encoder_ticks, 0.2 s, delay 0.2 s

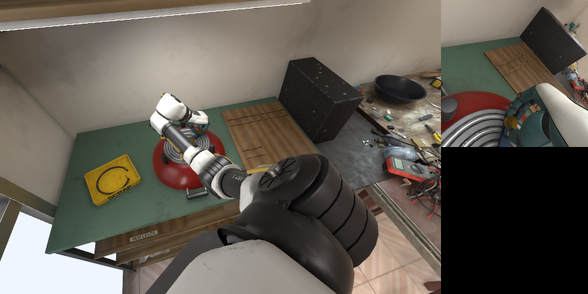R joints 32 14 66 -25 -103 93, 483 -455 129, 0 0 -100, -28 -96 0, 15, tips 15 31 124, 24 60 125, 6 62 125, -10 43 56, -22 42 51. Torso joints 455. Base. Head -51 51. Camera 41 -64 732, 40 -49 -78, -78 -63 0
2413,2210,2801,1759,870,3108,15,15,31,124,24,60,125,6,62,125,-10,43,56,-22,42,51,455,0,0,2048,1468,2627

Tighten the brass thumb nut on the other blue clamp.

2491,2206,2674,1773,807,3278,0,21,57,114,22,49,121,5,49,118,-10,43,56,-22,42,51,455,0,0,2048,1468,2627
